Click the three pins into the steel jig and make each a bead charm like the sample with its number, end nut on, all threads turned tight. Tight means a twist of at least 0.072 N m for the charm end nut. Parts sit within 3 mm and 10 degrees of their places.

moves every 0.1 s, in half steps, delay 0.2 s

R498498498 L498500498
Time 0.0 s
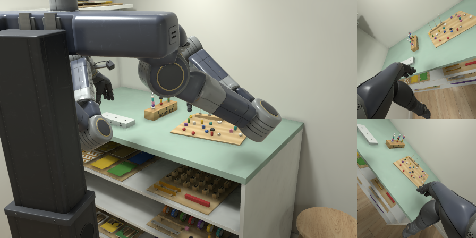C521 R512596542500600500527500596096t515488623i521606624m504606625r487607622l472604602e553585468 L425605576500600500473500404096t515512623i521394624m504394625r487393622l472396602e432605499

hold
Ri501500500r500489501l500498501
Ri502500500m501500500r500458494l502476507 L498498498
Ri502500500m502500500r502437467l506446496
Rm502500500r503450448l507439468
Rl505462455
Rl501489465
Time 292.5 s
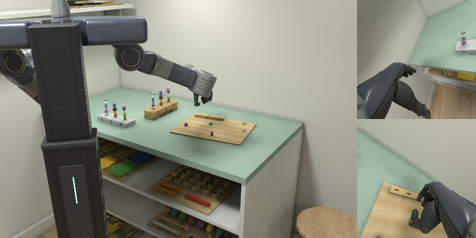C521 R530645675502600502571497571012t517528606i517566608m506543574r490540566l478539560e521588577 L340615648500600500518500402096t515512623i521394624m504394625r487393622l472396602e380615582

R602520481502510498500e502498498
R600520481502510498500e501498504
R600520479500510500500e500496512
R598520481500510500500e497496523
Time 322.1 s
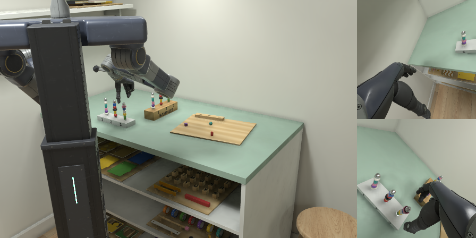C521 R427632676501600504535496593082t517495625i520600626m505585624r490540566l479539559e485601616 L340615648500600500518500402096t515512623i521394624m504394625r487393622l472396602e380615582

Rm500505500
hold
hold
hold
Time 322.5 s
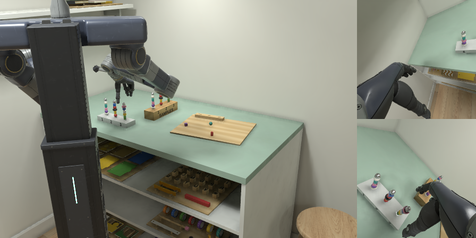C521 R427632676501600504535496593096t515488623i524604625m507606625r490540566l479539559e485601616 L340615648500600500518500402096t515512623i521394624m504394625r487393622l472396602e380615582

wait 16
R500494498t500504501i500498500m500499500
R500492498t500516502i500490501m500490500
R500494498t500517501i500489500m500488500
Rt500514500m500488500
R500498498t499511500i500492499m500488500
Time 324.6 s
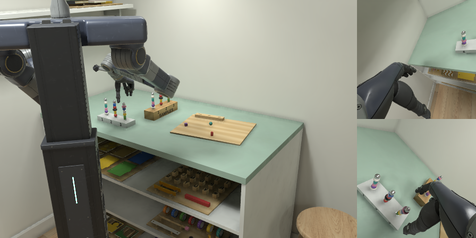C521 R427631676501600504535496593086t515497624i523596627m506600625r490540566l479539559e485600616 L340615648500600500518500402096t515512623i521394624m504394625r487393622l472396602e380615582

Rt499515500i500489500m500488500
Rt500516500i500488500m500488500
Rt500512500i500488500m500488500
R500490498t500509500i500488500m500488500e498490502 L500490498e498490500
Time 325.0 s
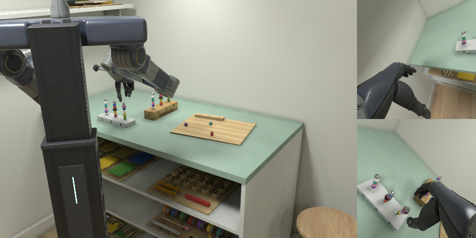C521 R427631676501600504535496593054t515515624i523584625m506585625r490540566l479539559e485600616 L340615648500600500518500402096t515512623i521394624m504394625r487393622l472396602e380615582

R500474498t500501500i500488500m500488500e498476502 L500476498e498476500
R498464498t500502500i500495500m500495500e498466500 L499466496e500466500
R497468496t500499500m500499500e498468500 L499468496e500468500
R499482496t501505499i500498499m500498499r500500499l500500499e500480500 L498480498e500480500
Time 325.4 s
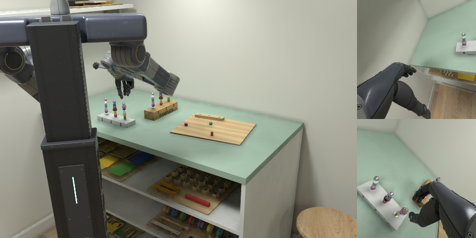C521 R427627677501600504535496593030t515524624i524569626m506570626r490540566l479539559e485598616 L340612648500600500518500402096t515512623i521394624m504394625r487393622l472396602e380613582

Rt500502500i500498500m500497500r499500500l500500501 L498494498
Rt500503499m500498499r500500499l501500500
Rt500505499i500497500m500497499r500500497l500501498 L500500498
Rt500501500i500499500m500499500r501500500l501500500
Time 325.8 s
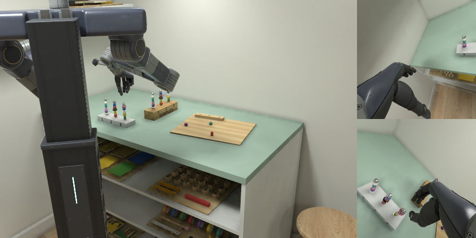C521 R427624676501600504535496593025t515527624i524567625m506567625r490540566l479539559e485593616 L340608648500600500518500402096t515512623i521394624m504394625r487393622l472396602e380608581

Rt500504500i500498500m500498500r500500499l500500499
Rt500497501i500501500m500501501r500500502l500500501 B504504500
Rl500500501 B513513501
B524523501
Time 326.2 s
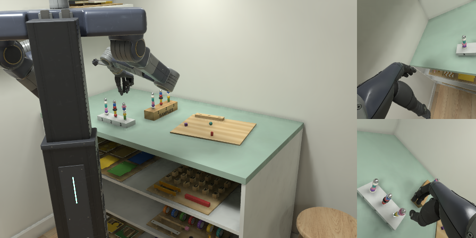C521 R427624676501600504535496593020t515530624i524565625m506566625r490540565l479539558e485593616 L340608648500600500518500402096t515512623i521394624m504394625r487393622l472396602e380609581

B531530501
B533532501
B528528501
B518518501
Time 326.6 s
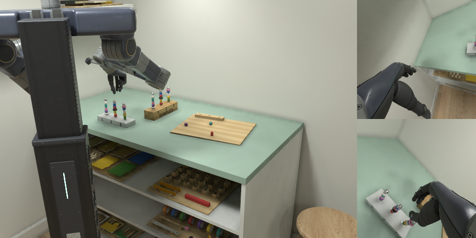C521 R413624686501600504535496594024t515527624i524567625m506567625r490540566l479539559e474593624 L327609657500600500518500402096t515512623i521394624m504394625r487393622l472396602e369608589

hold
hold
R511496492500500502500
R500500500
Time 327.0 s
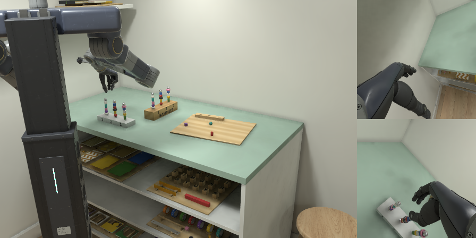C521 R405624691502600504535496594024t515527624i524567625m506567625r490540566l479539559e465593631 L318609662500600500518500402096t515512623i521394624m504394625r487393622l472396602e360609595

hold
hold
hold
hold
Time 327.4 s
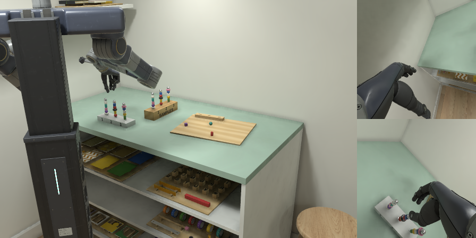C521 R406624691501600503535497594024t515527624i524567625m506567625r490540566l479539559e465593630 L319609662500600500518500402096t515512623i521394624m504394625r487393622l472396602e360609595

hold
hold
hold
Re484524488
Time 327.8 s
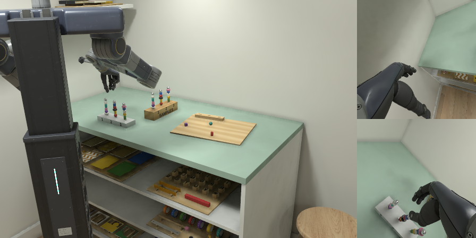C521 R406624690501600503535496594024t515527624i524567625m506567625r490540566l479539559e465593631 L319608662500600500518500402096t515512623i521394624m504394625r487393622l472396602e360609595

R498498498e472542478
Re468542476
Re470536478
hold
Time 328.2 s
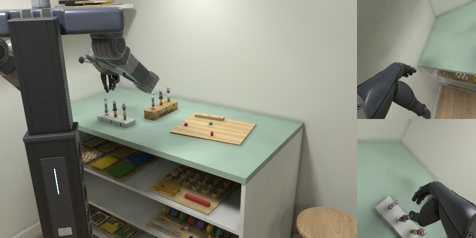C521 R406624691501600503535497594024t515527624i524567625m506567625r490540566l479539559e462598628 L319608662500600500518500402096t515512623i521394624m504394625r487393622l472396602e360609595

hold
R515504490500486500500
R527508478500470500500
R534508473500464500500
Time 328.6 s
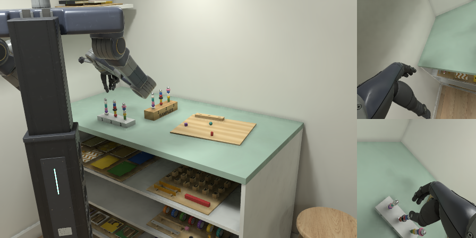C521 R406624690501600503533496594024t515527624i524567625m506567625r490540566l479539559e459603625 L319608662500600500518500402096t515512623i521394624m504394625r487393622l472396602e360608595

R534508473498464500500
R532510473498464500500
R533512475498464500500
R533512475498464498500
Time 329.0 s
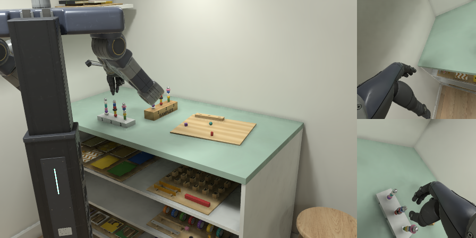C521 R414626685500600503507497600024t515527624i524567625m506567625r490540566l479539559e468607614 L319608662500600500518500402096t515512623i521394624m504394625r487393622l472396602e360608595

R533510475498464498500
R532512473498462500500
R531516475500462500500
R525522480500466500500e527492464
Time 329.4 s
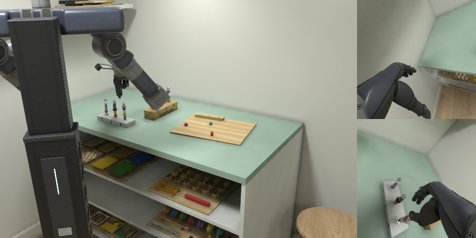C521 R421629680500600501479499598024t515527624i524567625m506567625r490540566l479539559e475609601 L319608662500600500518500402096t515512623i521394624m504394625r487393622l472396602e360608595

R518528485498468500500
R509532493498476500500
R502534498500482500500t500501500
R498522498500466500500t500505499i500498500m500498499r500500499
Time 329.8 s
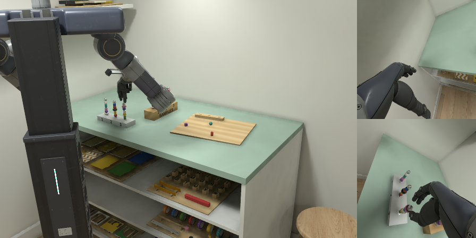C521 R426635676500600501454499589025t515527624i524567625m506567625r490540566l479539559e480608592 L319608662500600500518500402096t515512623i521394624m504394625r487393622l472396602e360609595

R499506496500446498500t500502500m500498500r499500500
R502498498500426498500t500504499m500498499r500500499
R500498500500410500500t500498500i500501500m500501500r500500501
R498498500500402502500t500499500i501500500m500500501
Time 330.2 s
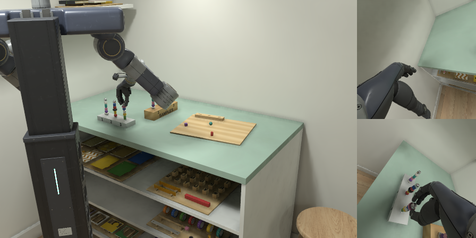C521 R427639676501600500428501570020t515530624i524565625m506565625r490540566l479539559e484604593 L319608662500600500518500402096t515512623i521394624m504394625r487393622l472396602e360609595

R498498500500402502500i500499500m500500501
R498496498500402500500i500499500
R496496499500402500500
R496498499500402500500e461450593
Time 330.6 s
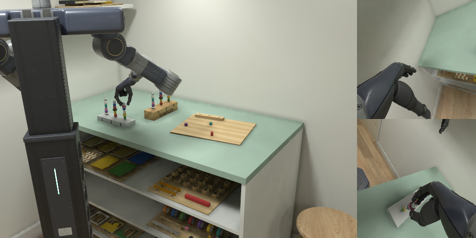C521 R427639676500600500400500503021t515529624i524565625m506565626r490540566l479539559e487594608 L319608662500600500518500402096t515512623i521394624m504394625r487393622l472396602e360609595

R498500498500402500500t500503500i500496500m500495499
R498498498500402500500t500504500i500495500
R498498498500406500500i500495500m500495500
R498498498500418498500t500503500i500495500m500496500e447464554
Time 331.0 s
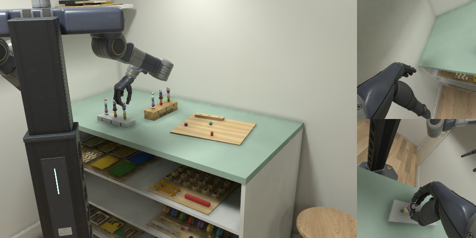C521 R427639677500600500425500434017t515531624i524563625m506562625r490540566l479539559e479584627 L319608662500600500518500402096t515512623i521394624m504394625r487393622l472396602e360608595

R500498498500436498500t500503500i500495500m500496500
R500498498500464500500t500503500i500495500m500495500
Rt500501499i499499499m500499499r500500499
Rt500506498i499498498m500498498r500500498l500500499
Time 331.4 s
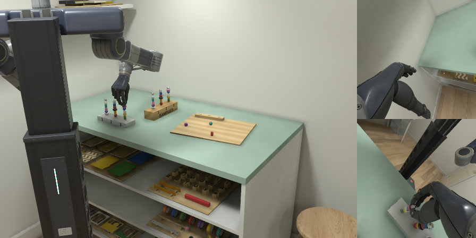C521 R426638677500600500472500404009t515533624i524557626m506558625r490540566l479539559e468577639 L319608662500600500518500402096t515512623i521394624m504394625r487393622l472396602e360609595

Rt501511497i499496498m500497498r500500497l500500497
R497498496502504500500r500500497l501500497
R497498496502528500500m500495498r500500497
R499498496500556500500t500509497i499494498r500500497l501501498
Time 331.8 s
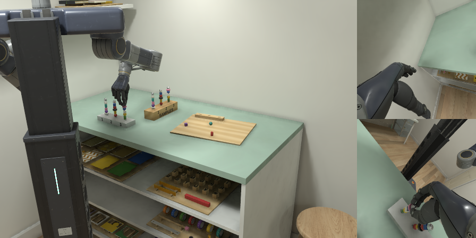C521 R426639677500600500473500404007t516535624i524557625m506558625r490540564l479539557e467577640 L319608662500600500518500402096t515512623i521394624m504394625r487393622l472396602e360609595

R499500496500580500500r500500497l500500498e546524457
R500500498502594500500r500500497l500500498
R500498498502600500500t501509497i498496499r500500497l500500498
R497498496500604502500e550546416
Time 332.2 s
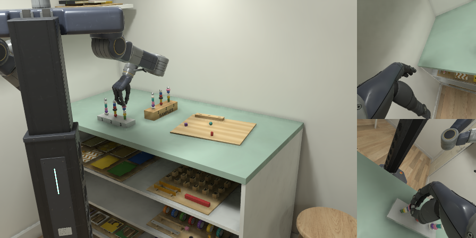C521 R426639677501600500432501427007t515535624i524556625m507558625r490540561l479540555e474581633 L319608662500600500518500402096t515512623i521394624m504394625r487393622l472396602e360609595

R497500496500604502500r500501498l500501498
R499500496500602500500
R498500498500602500500e517542413
R498500498502602500500r500501499l500501499
